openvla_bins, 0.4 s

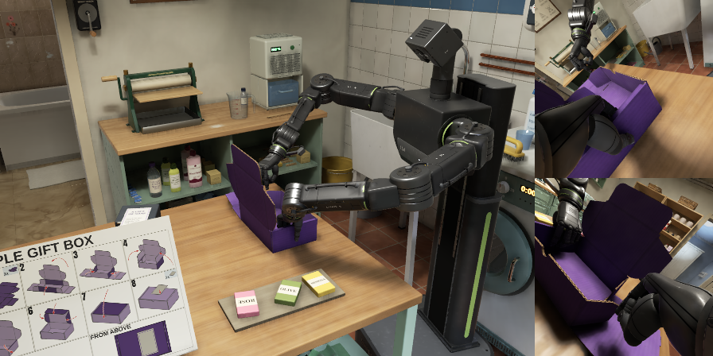R -1 31 1619, -8 99 11, -69 3 -72, 0, tips 18 37 68, 15 40 104, 5 37 62, -8 34 56, -19 32 50. L 84 174 1398, 9 90 42, 21 39 -90, 3, tips 13 -32 104, 17 -49 105, 1 -45 103, -10 -43 100, -23 -45 91. Base. Camera 765, -3 -91 -41

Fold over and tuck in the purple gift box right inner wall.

128 143 111 134 130 131 0 128 128 128 128 128 128 128 128 128 128 128 128 128 128 128 128 128 128 128 128 128 1 128 128 127 128 128 128 127 127 130 129 129 127 128 128 128 128 128 128
